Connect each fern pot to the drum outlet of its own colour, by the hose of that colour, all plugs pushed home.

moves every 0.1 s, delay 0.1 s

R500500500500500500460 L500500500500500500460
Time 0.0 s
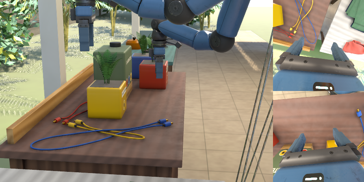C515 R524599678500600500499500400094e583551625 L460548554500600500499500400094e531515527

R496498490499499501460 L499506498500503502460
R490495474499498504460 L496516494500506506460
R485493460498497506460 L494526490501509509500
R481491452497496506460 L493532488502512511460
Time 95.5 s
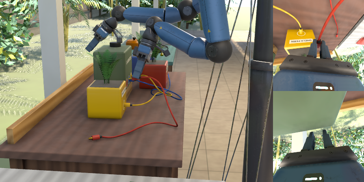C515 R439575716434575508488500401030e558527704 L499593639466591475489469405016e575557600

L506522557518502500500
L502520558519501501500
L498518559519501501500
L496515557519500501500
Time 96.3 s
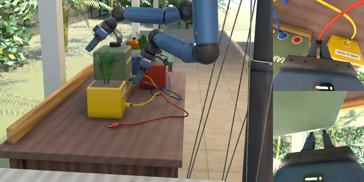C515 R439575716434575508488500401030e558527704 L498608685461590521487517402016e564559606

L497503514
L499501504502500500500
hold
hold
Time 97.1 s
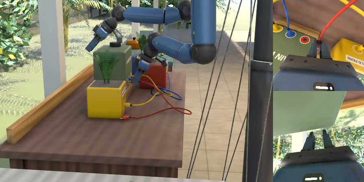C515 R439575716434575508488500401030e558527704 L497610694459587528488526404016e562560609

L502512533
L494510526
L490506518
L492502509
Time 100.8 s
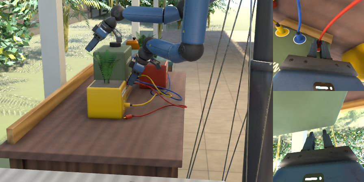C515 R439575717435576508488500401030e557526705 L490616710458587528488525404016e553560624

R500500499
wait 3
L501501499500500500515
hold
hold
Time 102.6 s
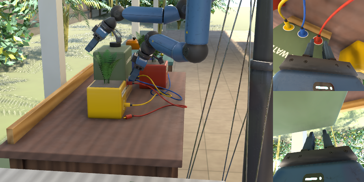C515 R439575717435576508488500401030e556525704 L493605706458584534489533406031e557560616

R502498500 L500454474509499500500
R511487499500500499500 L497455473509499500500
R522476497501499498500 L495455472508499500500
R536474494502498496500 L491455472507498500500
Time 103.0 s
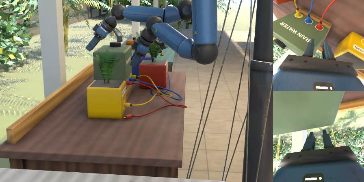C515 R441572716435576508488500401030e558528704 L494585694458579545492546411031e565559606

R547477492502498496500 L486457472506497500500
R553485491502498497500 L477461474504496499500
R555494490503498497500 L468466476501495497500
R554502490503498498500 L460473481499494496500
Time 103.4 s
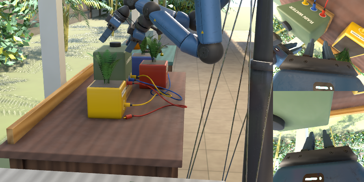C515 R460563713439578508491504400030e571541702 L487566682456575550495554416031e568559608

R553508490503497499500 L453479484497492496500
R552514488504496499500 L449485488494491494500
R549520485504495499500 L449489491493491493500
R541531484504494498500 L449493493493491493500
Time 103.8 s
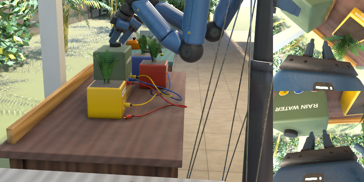C515 R483565708439579510496509401030e591553700 L468556675457580542508550414031e549560621

R532540483505493497500 L448496494493491493500
R522545484506492497500 L447498495493490492500
R515545485505492497500 L447499496493489492500
R509536488504494497500 L448501497493487492500
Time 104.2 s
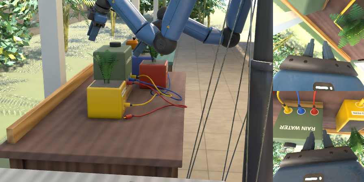C515 R497581701441580510507517402030e608558697 L445554672462588528526539412031e524553631

R506524492503495498500 L451503497493486492500
R503512496 L457506497493485492500
L465510497493485494500
L478515497493484497500
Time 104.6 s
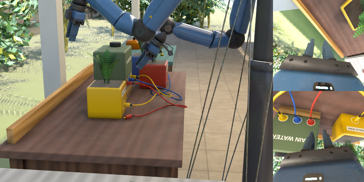C515 R500593698443581509514521403030e613559697 L424556670471595511548525416031e505541638

L491519498493483500500
L500521500493484501500
L504520500493486500500
L505516500494489500500
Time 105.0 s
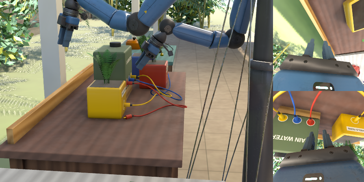C515 R500593698443581509514521403030e613559697 L418563669473596494568515428031e501537642

L504511500496492500500
L503506500
hold
hold
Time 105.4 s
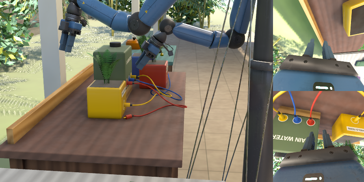C515 R500593698443581509514520403030e613559697 L419569669475596485576510436031e503537644

hold
B499500504
B495501516
B490502532
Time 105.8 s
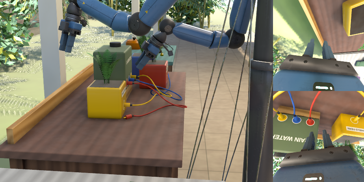C515 R500593697443581508515520403030e612559697 L419569667475596485577510437031e503537643

B485502547
B481503558
B479503565
R502499498 B479503566
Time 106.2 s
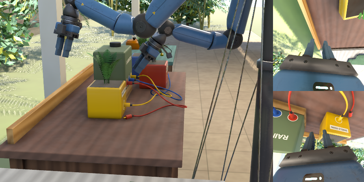C515 R498593674442582499530520407030e609559693 L422569633478596481586510449031e508537625

B481503562
B484502552
B488501540
B493501525
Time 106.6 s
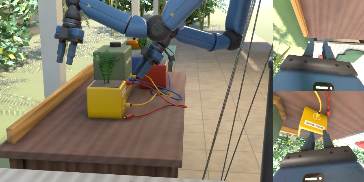C515 R500593648443581490545521413030e606559686 L434569594481596478593511465031e519537600

hold
hold
hold
hold
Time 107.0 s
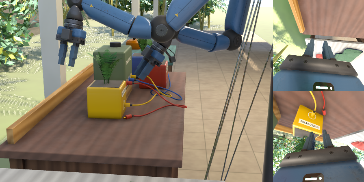C515 R501593644443581488548521415030e606559684 L435569589482596477594510468031e522537595

hold
hold
R497512495500499499494
R491527492501497498500
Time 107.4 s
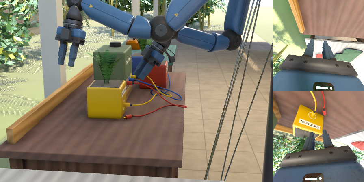C515 R500593644443581488548520415030e605559684 L435569589482596477594510468031e522537595

R486538490501496498500
R484543489501495498500
R485542489501495498500
R488537489501496498500
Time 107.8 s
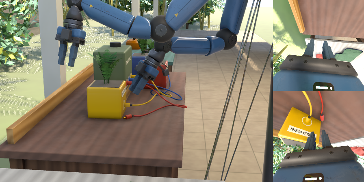C515 R494611640447584485554520418024e599558681 L435569589482596477594510468031e522537595

R491528491500497498500
R494519494500498499500
R497509498
R500502500500499500500
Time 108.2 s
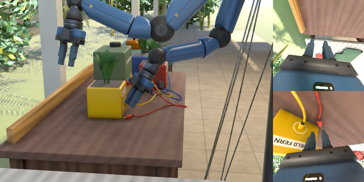C515 R491622636450585484558519421024e592555678 L435569589482596477594510468031e522537595

hold
hold
R500500500
hold
R500502500
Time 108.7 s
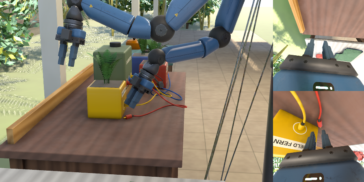C515 R491622636450585483558519421024e591555678 L435569589482596477594510468031e522537595

R500512500501501498500
R500523501502502496500
R501525500
R501521500
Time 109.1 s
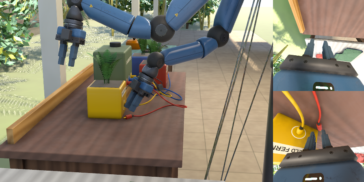C515 R491628636452587486558519421024e589554677 L435569589482596477594510468031e522537595

R501512500
R500503500
hold
R501500500500500500476
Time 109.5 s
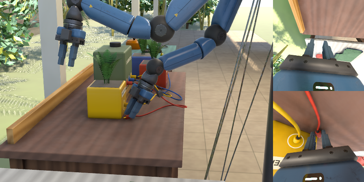C515 R490633636452587486558519421024e586553675 L435569589482596477594510468031e522537595

hold
hold
hold
hold
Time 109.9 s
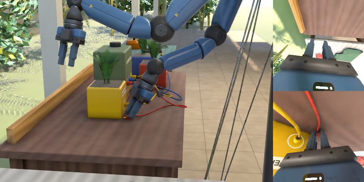C515 R491633636452587486558519421016e586553675 L435569589482596477594510468031e522537595

hold
R504485502500501500500
R510470505
R518462509499502500500
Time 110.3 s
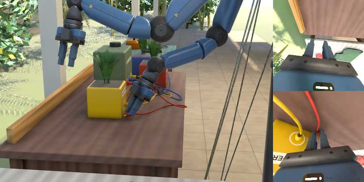C515 R492629637452587486557519420016e588554676 L435569589482596477594510468031e522537595

R525460512497504500500
R531462513497506501500
R534465514497507501500
R537467515496507501500
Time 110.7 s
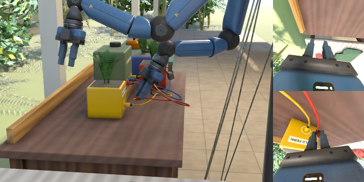C515 R503613642451586486551516416016e603558683 L435569589482596477594510468031e522537595

R538469516496507500500
R538470516496508500500
R539471516496508501500
R537473516496507501500
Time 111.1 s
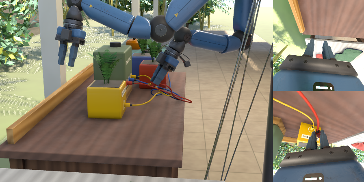C515 R520599649448585487541511410016e619560691 L435569589482596477594510468031e522537595

R534476515497506501500
R526481512498505501500
R518488508498504501500
R509494504
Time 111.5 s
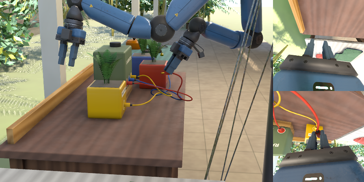C515 R533589655446583487534507406016e633559698 L435569589482596477594510468031e522537595

hold
hold
hold
hold
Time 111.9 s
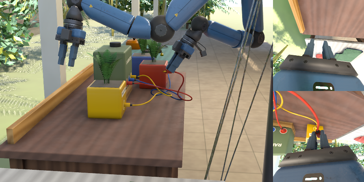C515 R534589656445583487533507406016e636558699 L435569589482596477594510468031e522537595

B502499497
B505497489
B510494477
B515490465
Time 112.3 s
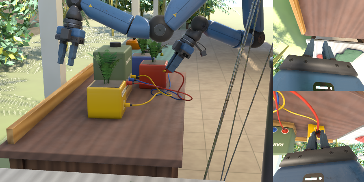C515 R534588658445583489530507405016e636559699 L434569593481596478593511466031e521537597

B520486455
B523484446
B527482437
B529480431
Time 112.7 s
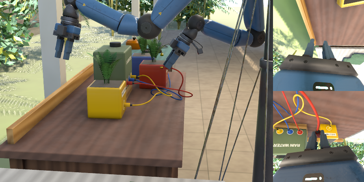C515 R532589680444583497516507402016e639559705 L423569631478596481587510452031e511537618

B530478427
B531477424
B531477423
B531478425
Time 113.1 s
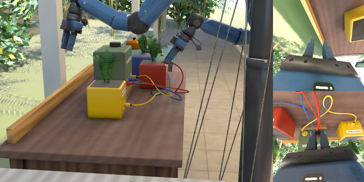C515 R536589713445583509493507400016e645559713 L419569689474596486574510434031e502537657

B530479428
B528480434
B524483441
B521486450
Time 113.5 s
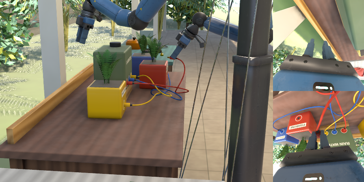C515 R547589743448583521472507404016e654559719 L427569745472596491558510420031e502537696

B517489459
R500499497 B513491470
B507495482
hold
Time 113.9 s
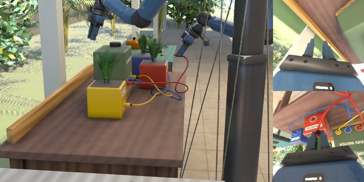C515 R555589757451583527462507408016e659559721 L437569773471596495549510413031e505537718

hold
hold
hold
hold
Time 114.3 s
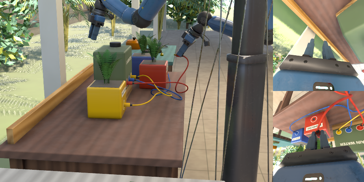C515 R555588756451583527461507408016e660559721 L437569772471596495549510413031e506537720

hold
R497514503498495499500 L514512503500499495500
R493529504496490498500 L527524504499499490500
R490536504496488498500 L536533504499499486500
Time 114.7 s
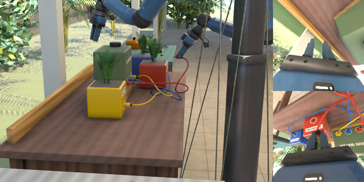C515 R554593758451584523466505406016e659559721 L441572774476597495550508414031e506537720

R490537504496487498500 L540536505500498483500
R493531503496489498500 L543538507500497482500
R496521503497493499500 L544537508500496483500
R498510502 L544537507500496483500
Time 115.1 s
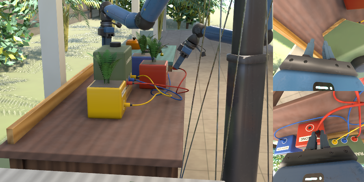C515 R551607759450586509483500402016e653559721 L459588776501600494553494415031e509539720

R500502500500499500500 L544536507501496483500
L543535507501495483500
L542536506501494483500
L540535505501494484500
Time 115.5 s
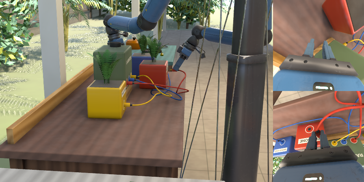C515 R550609759450586508484500401016e652560721 L478605780526596495556481419031e512540720

L535533504501495487500
L526526502501497490500
L517518500501498494500
L508509500
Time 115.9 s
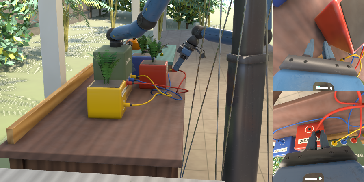C515 R550609759450586508484500401016e652560721 L491618781544590498556471423031e512539722

L503503499500499499500
hold
hold
hold
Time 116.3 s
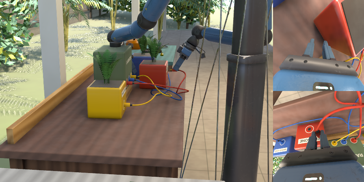C515 R550609759450586508484500401016e652560721 L493619781545589499557471423031e512539722

hold
R501510508 L502499500
R502521516500499500500 L504499500
R502525519 L505500500
R501525520 L505500499
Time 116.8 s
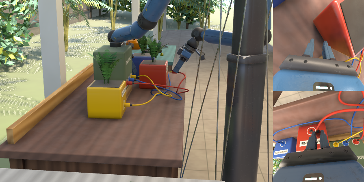C515 R551614763450586507485499401016e651560721 L494619781545589499557471423031e512540721

R499523519 L505499499
R497520516 L506499499
R494512511 L505500499
R492504505 L503500500
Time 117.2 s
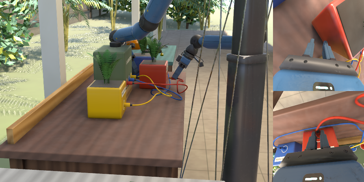C515 R550624771450586507485499401016e646560724 L496619781545589499557471423031e514541720

R491500502 L503499500
R491499501 L505500499
R491498502501499501500 L507501498
R489497503 L508502498500500499500
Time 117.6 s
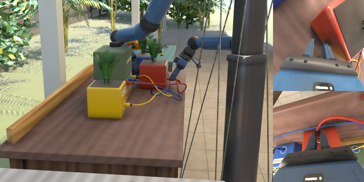C515 R547625772451587507485499401016e642560726 L498619781545589499557471423031e516542719

R487497503501500503500 L510503497
R486496504501501504500 L512504496499501497500
R483494505502500506500 L514505496499501496500
R480492506502500507500 L516506495
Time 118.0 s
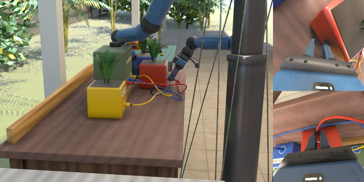C515 R546625772451587507485500401016e641560727 L498619780544590499557471423028e516543718

R477491507 L518507494498501496500
R474490508502500509500 L520508494498501495500
hold
L520508494
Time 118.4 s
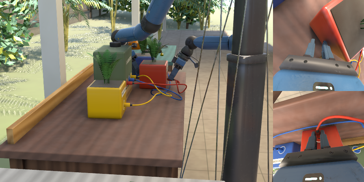C515 R544625773451587506486499401017e640560727 L498619780545589499556471423027e516543719

hold
hold
R478492507495500508500 L519508494498501495500
R476491508489500508500 L519508494498502495500
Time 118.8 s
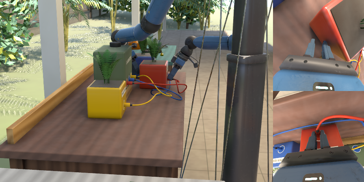C515 R544625773451587506486499401016e640560727 L498619780545589499556471423027e516543719

R475490508488500508500 L519508493
R474490508492500508500 L521509493
R473489508502501507500 L523509493498500494500
R472489507513502506500
